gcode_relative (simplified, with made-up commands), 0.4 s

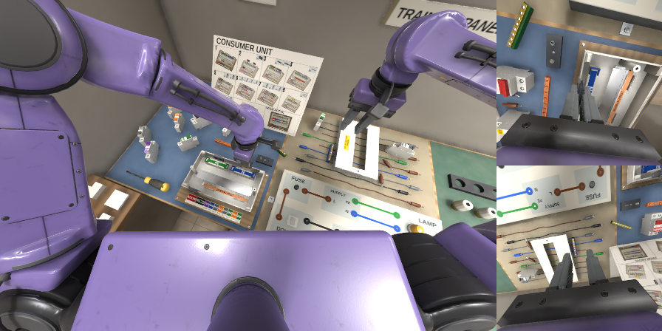R 415 -293 246, 0 0 -100, 36 93 0, 28. L 388 3 85, 0 0 -100, -93 36 0, 11. Base. Head 0 64. Camera 112 -1 615, 44 0 -90, -1 -100 0

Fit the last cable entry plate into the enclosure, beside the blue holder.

T2 G91 G1 X1.1 Y-0.1 Z-5.3 A0.0 B0.0 C0.0 S0.2
